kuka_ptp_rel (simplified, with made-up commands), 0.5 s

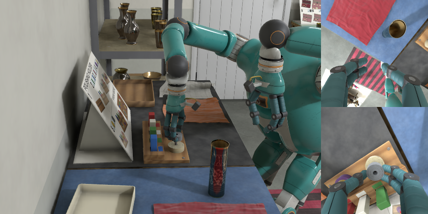R joints 138 38 -101 75 116 -76 30, 569 -1 68, 0 1 -100, 86 51 1, 27, tips 0 -22 145, 12 24 146, -12 20 146. L joints 152 84 -103 90 -64 99 -55, 518 320 225, 0 0 -100, 0 -100 0, 31, tips 0 25 145, 12 -24 147, -12 -24 147. Torso joints 344. Base. Camera 1267 964 661, -51 -77 -38, -84 55 1

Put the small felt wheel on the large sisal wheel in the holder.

R: PTP_REL {A1 -1.86, A2 -0.47, A3 -0.30, A4 0.39, A5 -1.46, A6 1.70, A7 0.54}
R: GRIP(11.8)
R: SET_thumb({thumb_x 0.0, thumb_y 1.9, thumb_z -1.6})
R: SET_index({index_x 0.0, index_y -0.8, index_z -1.4})
R: SET_middle({middle_x 0.0, middle_y -0.5, middle_z -1.0})
L: GRIP(31.6)
